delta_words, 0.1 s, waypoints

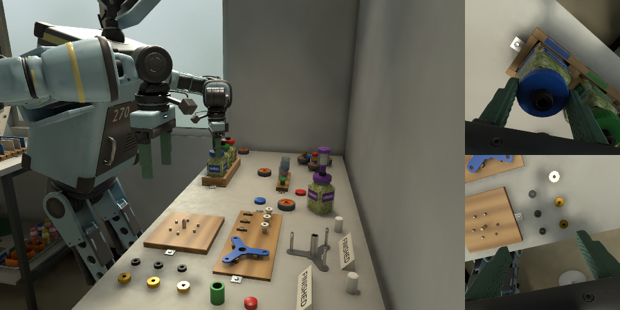R -159 228 692, 0 100 1, -24 1 -97, 80. L -62 364 1283, 0 100 0, -19 0 98, 57. Base. Camera 494, 0 28 96, 100 0 0

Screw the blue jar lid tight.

R up 1 tipnear 1 L right 1 cw 15 close 10 B500500500
